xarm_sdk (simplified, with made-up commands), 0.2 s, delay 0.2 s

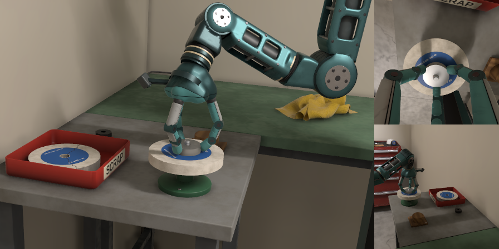R 381 97 94, 0 0 -100, -53 -85 0, 48, tips 0 -33 152, 27 16 151, -27 16 152. Base. Camera 365 1029 434, 2 -95 -31, -100 -4 6
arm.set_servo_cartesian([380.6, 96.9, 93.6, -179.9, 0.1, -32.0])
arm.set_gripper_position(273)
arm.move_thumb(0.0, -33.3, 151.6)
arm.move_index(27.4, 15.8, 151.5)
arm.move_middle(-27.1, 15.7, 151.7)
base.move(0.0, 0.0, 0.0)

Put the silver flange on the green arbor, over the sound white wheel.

arm.set_servo_cartesian([380.4, 96.9, 92.5, -179.8, 0.0, -32.0])
arm.set_gripper_position(346)
arm.move_thumb(0.0, -41.2, 151.7)
arm.move_index(34.4, 20.0, 151.7)
arm.move_middle(-35.0, 19.7, 151.9)
base.move(0.1, 0.0, 0.0)
